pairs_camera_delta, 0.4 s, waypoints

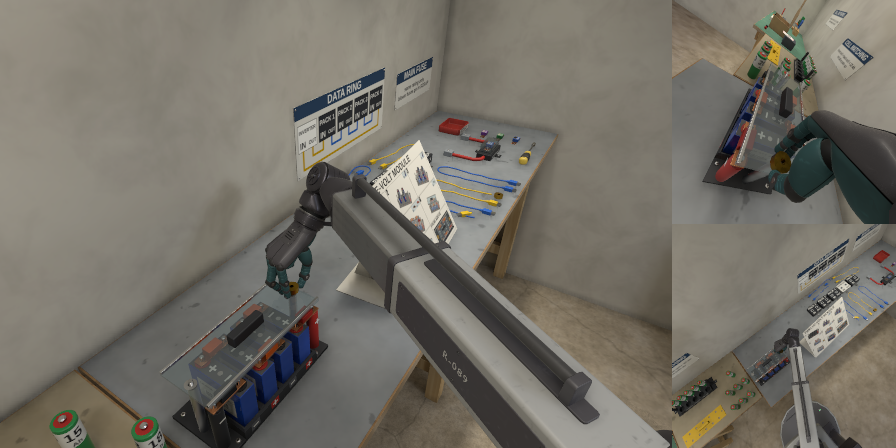R -91 131 911, 1 84 55, -78 35 -52, 24, tips 15 27 122, 24 65 123, 6 67 122, -9 31 78, -18 32 70. Base. Camera 762, 0 -83 -55

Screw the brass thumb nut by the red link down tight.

position x=-1 y=+0 z=+0 rotation rx=+0.2 ry=+13.1 rz=+8.5 grip=-17 thumb thumb_x=+2 thumb_y=+19 thumb_z=-5 index index_x=-1 index_y=-11 index_z=-2 middle middle_x=+0 middle_y=-7 middle_z=-3 ring ring_x=+1 ring_y=-2 ring_z=-7 little little_x=+2 little_y=-2 little_z=-7 | base forward=+0 left=+0 turn_left=+0.0
